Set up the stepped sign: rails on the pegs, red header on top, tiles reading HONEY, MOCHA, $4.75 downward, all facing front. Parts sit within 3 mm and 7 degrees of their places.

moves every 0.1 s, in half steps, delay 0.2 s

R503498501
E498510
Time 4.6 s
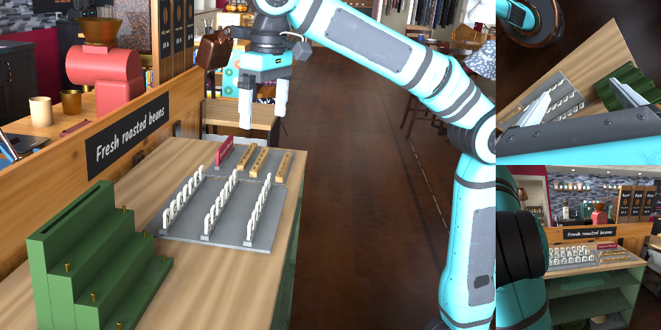C523 R509568468500600500443500418110

E493534
E485567
E478599
E473621
E472627
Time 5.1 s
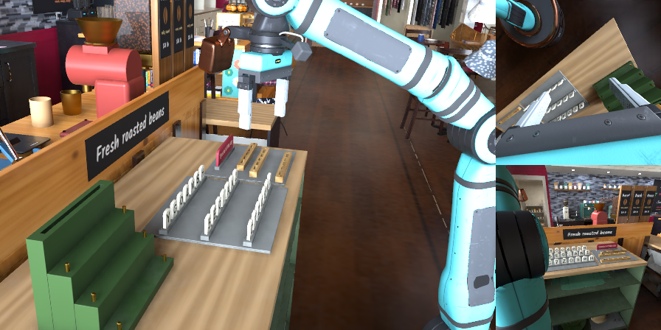C523 R509568468500600500443500418110

E475616
E481590
E488555
hold
hold
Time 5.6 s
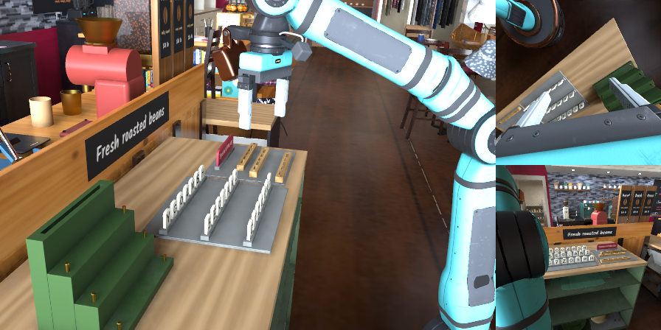C523 R509568468500600500443500418110

hold
hold
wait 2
B500501500
B500508500
B500521500
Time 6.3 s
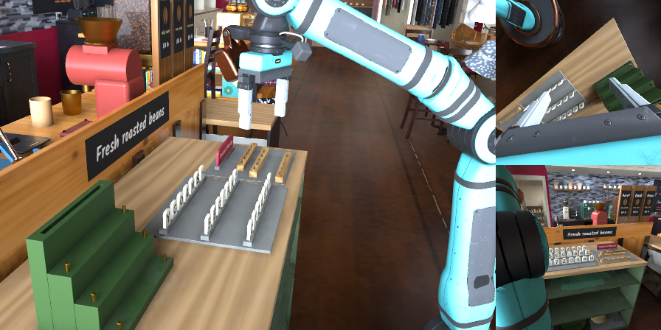C523 R509568468500600500443500418110

B500535500
B500547500
B500555501
B500561501
B500562501
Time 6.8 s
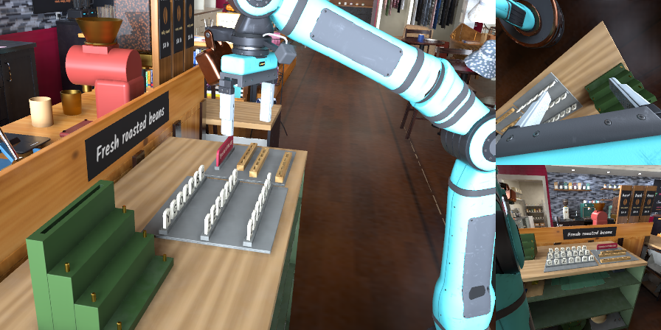C523 R499568454500600500443500418110

B500560500
B500555500
B500547500
B500535501
B500521501
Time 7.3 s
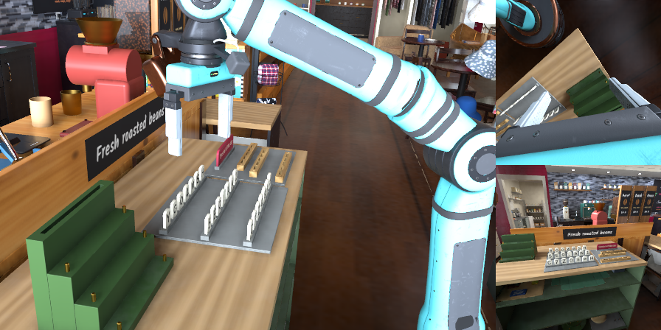C523 R481568428500600500443500418110

hold
hold
hold
hold
hold
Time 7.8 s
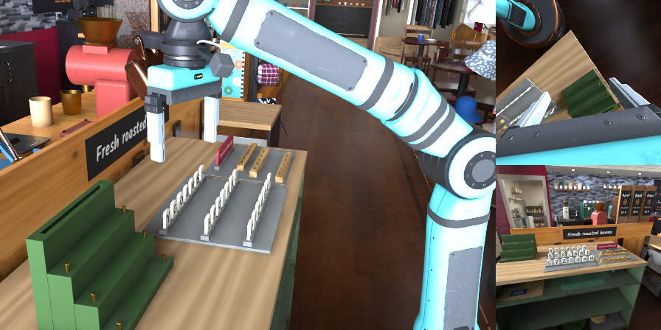C523 R478567422500600500443500418110

hold
hold
R507502514
R511510534
R521520566500502500500
R529530594500506500460
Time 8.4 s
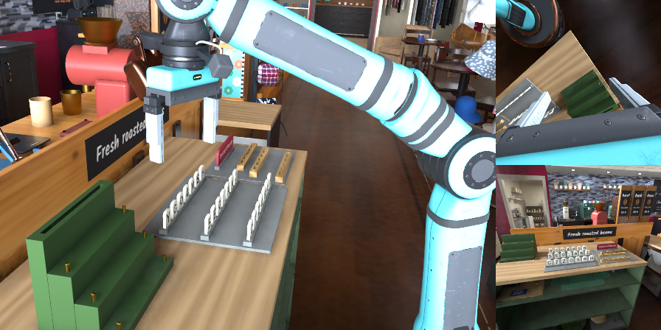C523 R477568422500600500443500418110

R533540615500510500460
R538544627500514500460
R539548632501518502460
R539548636501520502472
R541550636503522500500
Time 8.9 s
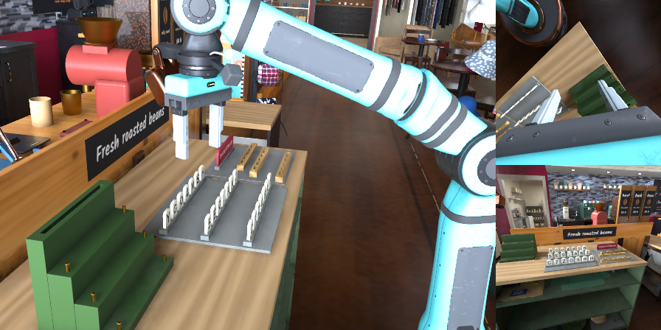C523 R482574440500600499440500420064

R542550637503524500500
R542550637503524500500
R542550637501524501500
R540550637501524501500
R540550637503524500500
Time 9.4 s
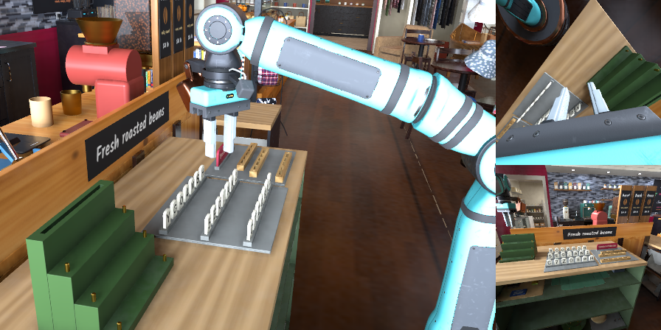C523 R489585466500600499428500430036

R540550635503524500500
R540552635501524498500
R541552636503524500500
R541552636503524500500
R540552636503524499500
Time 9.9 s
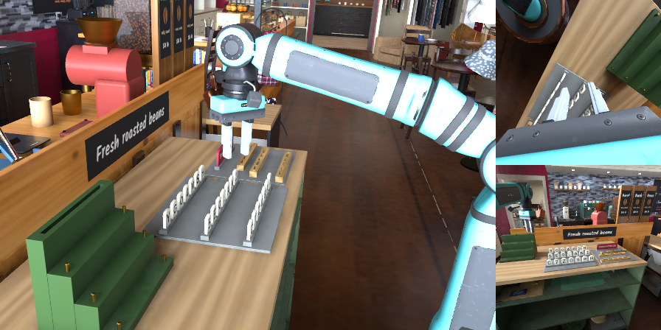C523 R497595493500600499418499443036

R539552636503524499500
R540552637503524499500
R540552636502524501500
R539552636502524501500
R539550635502524501500
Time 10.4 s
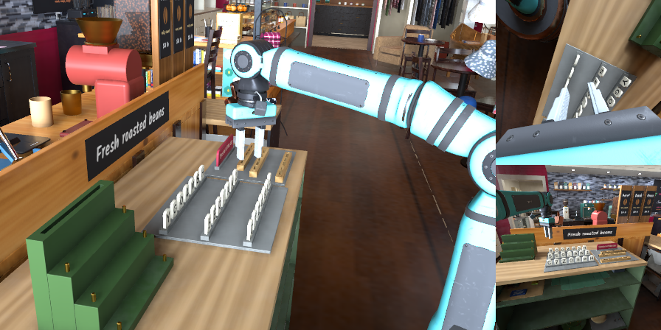C523 R504606520500600499410500457036

R540550637503526499500
R541550636503524499500
R540550637503524499500
R539550636502524499500
R539550635502524499500
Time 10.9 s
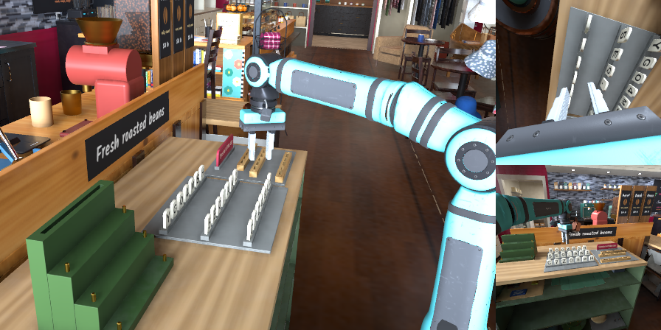C523 R512616547500600499404499473036

R538550637500524500500
R539550637500524500500
R539550637502524500500
R539548635502524498500
R540548636502524498500
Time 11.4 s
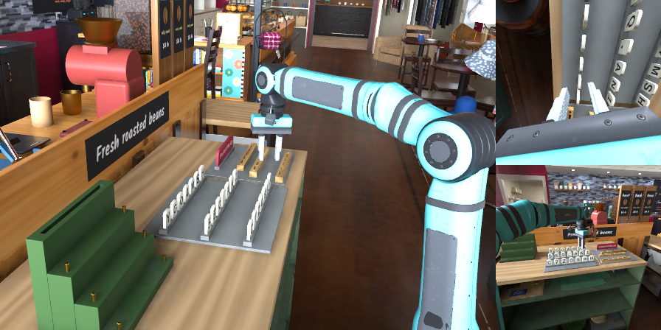C523 R519627574500600499401500489036

R538548636502524498500
R539548636502524500500
R539548635502524500500
R538548636502522500500
R536548635502520500500
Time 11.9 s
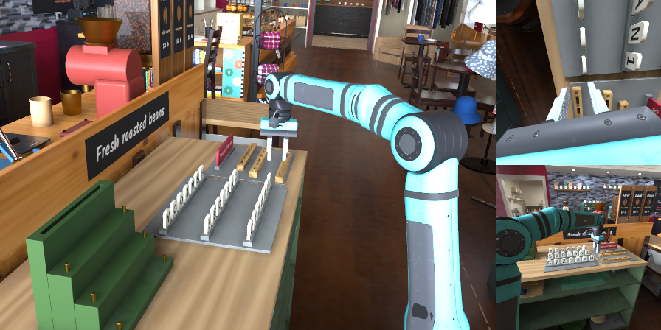C523 R527637602500600499400500506036

R536546633502516500500
R534544620
R530538604502506500500
R523530577
R516522552
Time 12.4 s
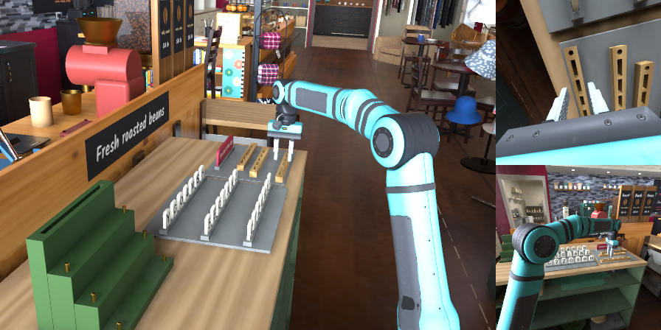C523 R534647629500600500402500518036

R510512529
hold
hold
hold
R500498498
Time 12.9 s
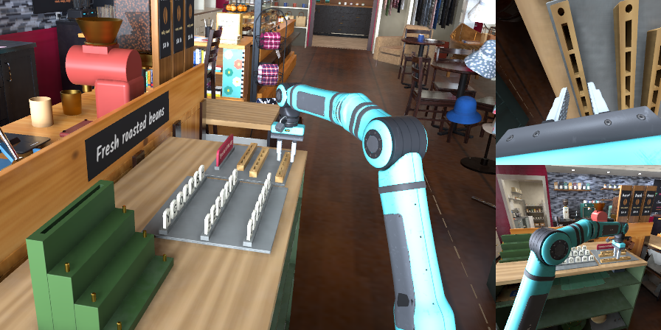C523 R538651640500600500402500520036

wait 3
R499496496
R499494494
hold
R501494496
hold
hold
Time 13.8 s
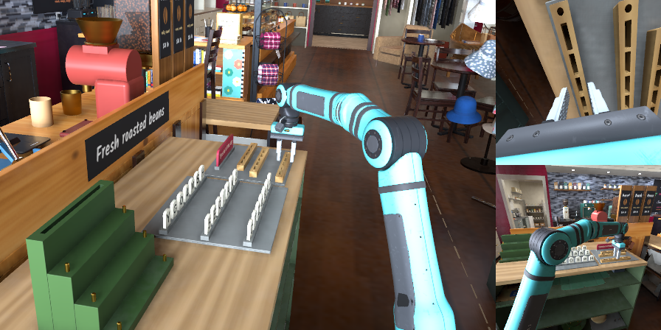C523 R537651640500600500402500520036

R497508496
R495518497
R495526497
R498526498
R500520498
R500512498
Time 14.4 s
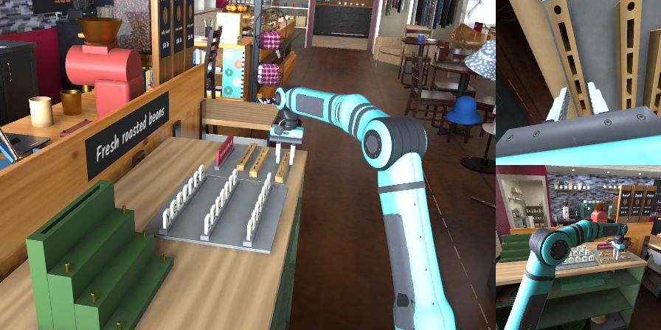C523 R537654640500600500402500520036

R502506498500500500500
hold
hold
R499496496500500500464
R499496496
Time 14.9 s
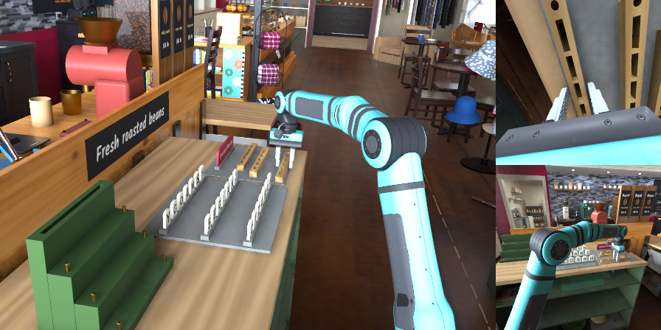C523 R537657640500600500402500520036

hold
hold
R502488498
R502474498
R494448489
R483422475
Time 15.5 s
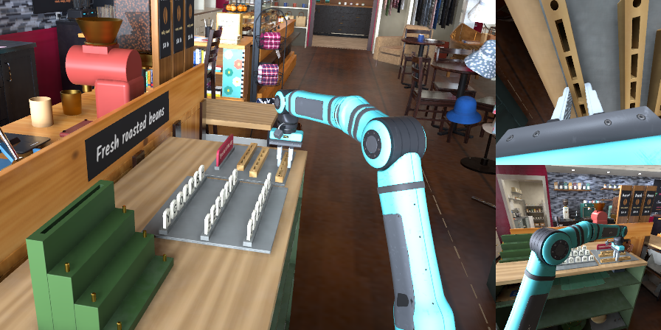C523 R537657640500600500402500520025

R466406452
R451406426
R436418407
R427432390
R423448383
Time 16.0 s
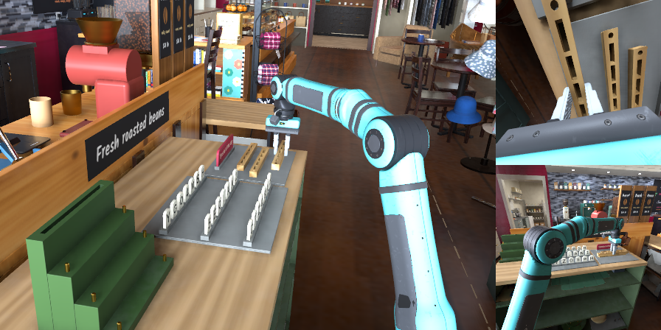C523 R531642632500600500402500520025

R422458377
R422466375
R421472373
R423476373
R423478371
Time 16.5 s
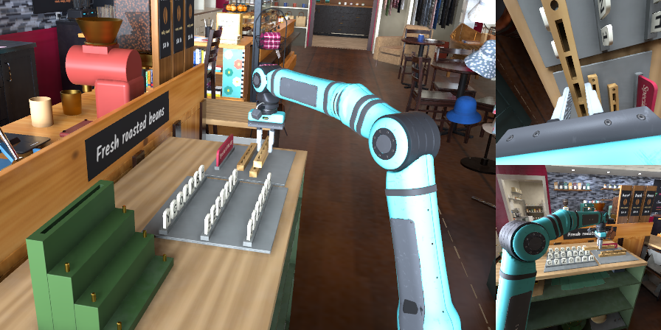C523 R516633609500600501402500520025

R425480370
R424480368
R426482368
R426482368
R426484368498498500500
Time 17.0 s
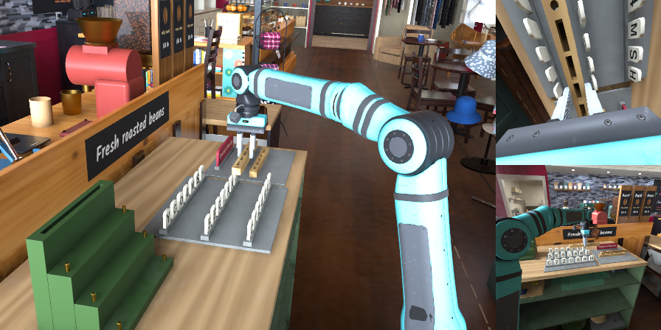C523 R500629584500600501402500520025

R426484368
R429484367
R429484367
R429482367
R430482367
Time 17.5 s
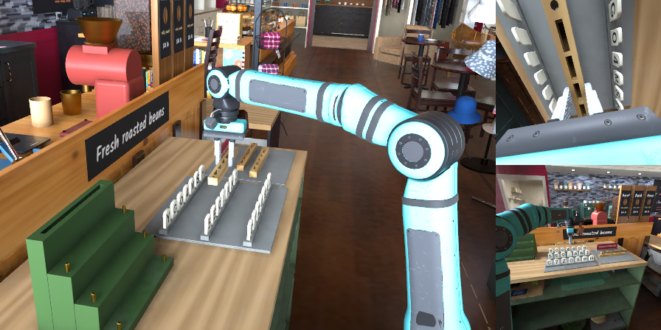C523 R486627558501600500402501519025

R430484369
R430484369
R430484367
R429484367
R430484367
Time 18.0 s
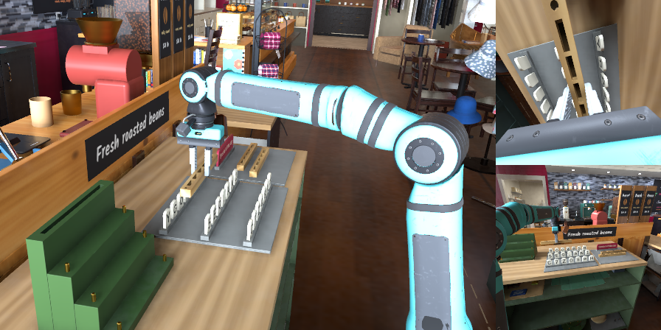C523 R471624532500600500402500519025

R432484367
R431484367
R432484369
R430484369
R430486369
